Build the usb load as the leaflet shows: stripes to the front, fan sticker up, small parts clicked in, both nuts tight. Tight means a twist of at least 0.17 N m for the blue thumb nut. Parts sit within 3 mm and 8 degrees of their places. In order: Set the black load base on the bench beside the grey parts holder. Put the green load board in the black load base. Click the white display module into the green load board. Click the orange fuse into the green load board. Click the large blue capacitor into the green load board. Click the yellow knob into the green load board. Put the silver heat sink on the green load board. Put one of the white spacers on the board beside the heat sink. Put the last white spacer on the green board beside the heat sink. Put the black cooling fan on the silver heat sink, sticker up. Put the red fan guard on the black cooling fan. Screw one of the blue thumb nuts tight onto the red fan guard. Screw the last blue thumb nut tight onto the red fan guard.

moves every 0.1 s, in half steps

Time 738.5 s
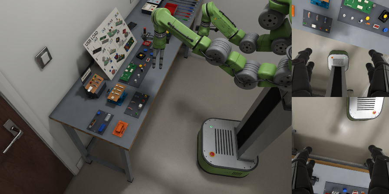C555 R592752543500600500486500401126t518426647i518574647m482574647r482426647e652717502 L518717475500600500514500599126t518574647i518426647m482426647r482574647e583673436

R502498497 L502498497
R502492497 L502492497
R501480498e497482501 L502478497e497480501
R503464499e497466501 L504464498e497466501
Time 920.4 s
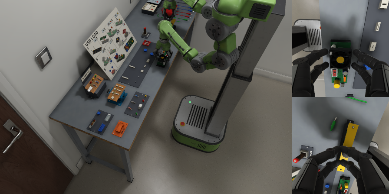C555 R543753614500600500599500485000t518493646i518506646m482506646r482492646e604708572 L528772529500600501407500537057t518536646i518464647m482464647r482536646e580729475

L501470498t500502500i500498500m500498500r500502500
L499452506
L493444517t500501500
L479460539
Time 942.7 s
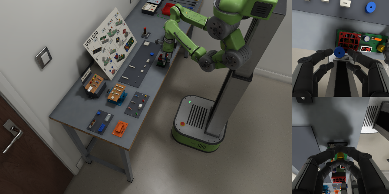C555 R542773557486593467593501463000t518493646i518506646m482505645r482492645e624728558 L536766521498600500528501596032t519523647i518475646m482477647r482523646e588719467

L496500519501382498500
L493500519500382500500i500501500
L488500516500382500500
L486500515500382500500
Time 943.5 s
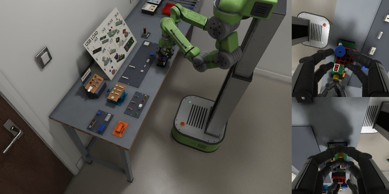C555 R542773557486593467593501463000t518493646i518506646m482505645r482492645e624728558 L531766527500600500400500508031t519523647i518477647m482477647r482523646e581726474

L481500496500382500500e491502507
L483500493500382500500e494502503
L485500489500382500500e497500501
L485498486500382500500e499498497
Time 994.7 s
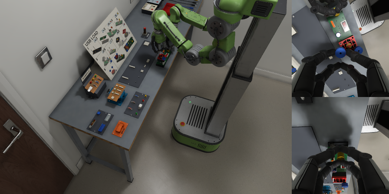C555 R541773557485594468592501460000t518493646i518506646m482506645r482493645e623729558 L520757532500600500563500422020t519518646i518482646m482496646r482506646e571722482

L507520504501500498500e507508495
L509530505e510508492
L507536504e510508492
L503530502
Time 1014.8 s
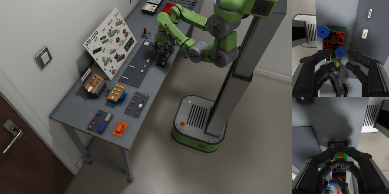C555 R541773557485594468592501460000t518493646i518506646m482505645r482492645e623729558 L526766540500600500402500522030t519523646i518477647m482479646r482521646e574717482

L481500501500382500500m500498501
L481502496500382500500
L481500493498382499500
L484500491498382499500
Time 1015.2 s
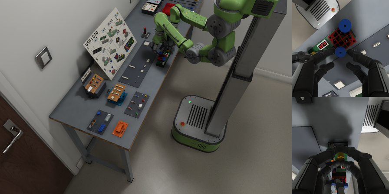C555 R541773557485594468592501460000t518493646i518506646m482505645r482492645e623729558 L522766540501600500412501452030t519523646i518477647m482478646r482522646e572720484

L486500487500382500500
L490500485499382502500
L491500483498382499500
L496500484498382499500
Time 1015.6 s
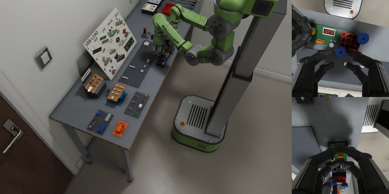C555 R541773557485594468592501460000t518493646i518506646m482505645r482492645e623729558 L520766537500600500477500403030t519523646i518477647m482478646r482523646e571724484

L500502484500382500500
L503500483500382500500
L507500483500388500500
L507500488498408499500
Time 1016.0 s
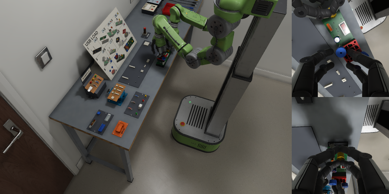C555 R541773557485594468592501460000t518493646i518506646m482505645r482492645e623729558 L521766533500600500563500422030t519523646i518477647m482478646r482523646e572728482

L507502492498434499500t500497500i500504499m500502500r500498500
L502502497500460500500t500495500i500506499m500504500r500496500
L501500498500480500500m500504500
L501500498500492500500t500495500i500505500m500504500r500496500
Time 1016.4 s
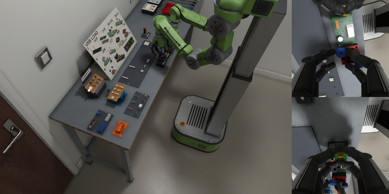C555 R541773557485594468592501460000t518493646i518506646m482505645r482492645e623729558 L522766532500600500581500441022t519519647i518482646m482481646r482519646e573729481

L500500500t500501500i500504500m500504500r500496500
Lt500498499i500502499m500502499r500499499
Lt500494498i500508497m500507498r500493498
L497502501500506500500t500488496i500513494m500512495r500488495
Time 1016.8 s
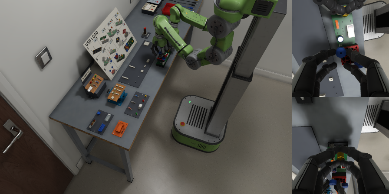C555 R541773557485594468592501460000t518493646i518506646m482505645r482493645e623729558 L522766532500600500581500441019t519518647i518483646m482486645r482514645e573729481

Re503504499 L496500502500528500500t500488496i500515494m500513495r500487495e500488500
L493500505500556500500t500487495i500516494m500510496r500490496
L491500511500588500500
L491500516500612500500
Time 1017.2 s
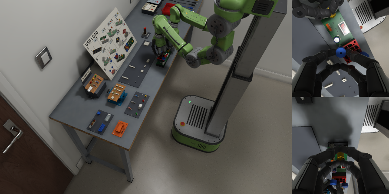C555 R541773557485594468592501460000t518493646i518506646m482505645r482492645e623729558 L521766534500600500546500411018t519517646i518484646m482494642r482506642e572727482

L493500519500624500500
L496500519500626500500
L501500519501628498500
L505500519501628498500
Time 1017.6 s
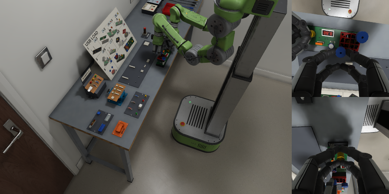C555 R541773557485594468592501460000t518493646i518506646m482505645r482492645e623729558 L521766538501600499460500409018t519517646i518483646m482494642r482506642e571723484

L509500517502626501500
L512498514502626501500
L515500511500626500500
L517500507501628498500
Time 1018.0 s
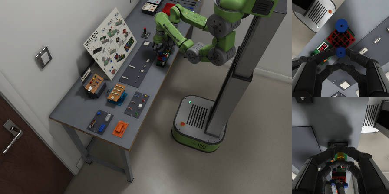C555 R541773557485594468592501460000t518493646i518506646m482505645r482492645e623729558 L524766540500600499403500474018t519517646i518483646m482494642r482506642e572720484

L517500503501628498500
L517500498501626498500
L515500495502626501500
L515500490502628501500
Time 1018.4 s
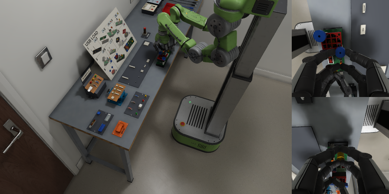C555 R541773557485594468592501460000t518493646i518506646m482505645r482492645e623729558 L527766540500600500419500559018t519516646i518482646m482494642r482506642e575717482

L513498486500628500500
L508500486500622500500t499490496i501518493
L505500487500600500500
L502498489500572500500t499492497i500514495m500503499r500497499
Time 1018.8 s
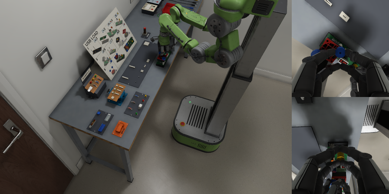C555 R541773557485594468592501460000t518493646i518506646m482505645r482492645e623729558 L529766537500600500483500599018t519516646i518482646m482494642r482506642e578714479

L500500496500544500500t500497499i500505499m500501500r500499500
Lt501500500i500499500m500499500r500501500
L500500504500482500500t501501500i500499500m500499500r500501500
L498500508500446500500t500502500i500499500m500498500r500502500
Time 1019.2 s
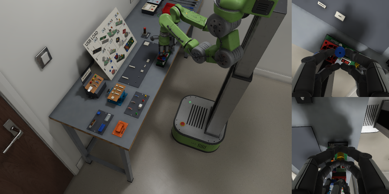C555 R541773557485594468592501460000t518493646i518506646m482505645r482492645e623729558 L529766537500600500487500599022t519518646i518480647m482493643r482508643e578714478

L495500513500412500500t500503500i500498500m500497500r500503500
L491500516500388500500t500505500i500496500m500493501r500507501
L486500515500376500500t500504500i500496499m500490502r500510502
L484500511500372500500m500489503r500510503
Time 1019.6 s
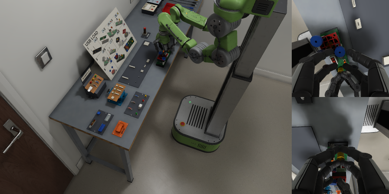C555 R541773557485594468592501460000t518493646i518506646m482505645r482492645e623729558 L528766539500600500428500569029t519522646i518477647m482487644r482514643e576717481

L482502508500372500500i500500499m500492503r500508503
L481502505500374500500t499500500i500501500m500495502r500505502
L479500500500374500500m500497501r500503501
L481500496500372500500
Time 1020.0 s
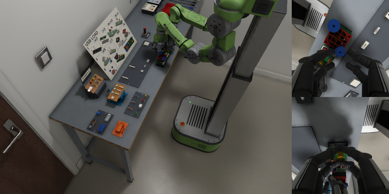C555 R541773557485594468592501460000t518493646i518506646m482505645r482492645e623729558 L524766540500600500401500487030t518523646i518477646m482479646r482522646e573720484

L482500492500372500500
L484500488500374500500m500499500
L486500485500374500500
L490502482498374499500
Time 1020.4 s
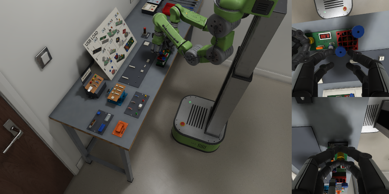C555 R541773557485594468592501460000t518493646i518506646m482505645r482492645e623729558 L520766538500600500458500409030t518523646i518477646m482477647r482522646e571724484

L495502481498372499500r500501500
L498500483500374500500
L504500481500374500500
L506500482500378500500
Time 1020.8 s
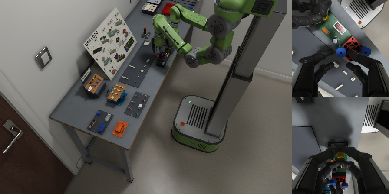C555 R541773557485594468592501460000t518493646i518506646m482505645r482492645e623729558 L521766534500600500544500410030t518523646i518477646m482477647r482523646e572728483

L507500488500400500500
L507500492498428499500t500497500i500502500m500503500r500498500
L505502496498458499500t500495500i500504500m500505500r500496500
L501502498500478500500r500496500
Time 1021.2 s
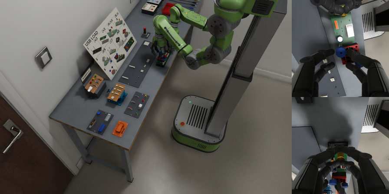C555 R541773557485594468592501460000t518493646i518506646m482505645r482492645e623729558 L522766533500600500579500439024t518520647i518479646m482480647r482521646e572730482

L500500500500492500500t500495500i500504500m500505500r500495500
Lt500501500i500504500m500504500r500496500
L498500499i500504500r500496500
Lt500496499i500502499m500503499r500497499
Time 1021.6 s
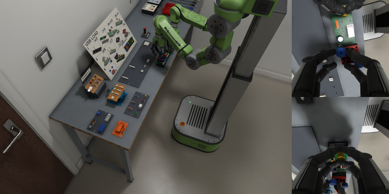C555 R541773557485594468592501460000t518493646i518506646m482505645r482492645e623729558 L522766532500600500581500441022t518520647i518483646m482485646r482516646e573730482

Lt500490497i500508497m500509497r500492497
Lt500486495i500514494m500514494r500487494
L496500502500514500500i500515494m500513494r500488495
Rm500497500 L494500506500540500500t500487495i500516494r500491496
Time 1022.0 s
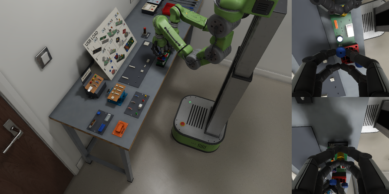C555 R541773557485594468592501460000t518493646i518506646m482505645r482492645e623729558 L522766533500600500576499435018t518518646i518484645m482495642r482507642e573730482

L492500509500572500500m500506498r500494498
L492500514500602500500
L492500518500618500500
L495500520501624498500
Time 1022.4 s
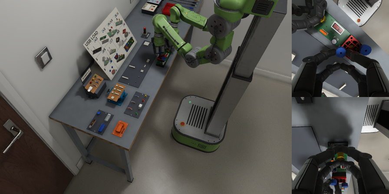C555 R541773557485594468592501460000t518493646i518506646m482505645r482492645e623729558 L520766535500600499515499401018t518518646i518484645m482495643r482507643e571727483

L500500521501626498500
L503500518502626501500
L509500517502626501500
L511500516500626500500
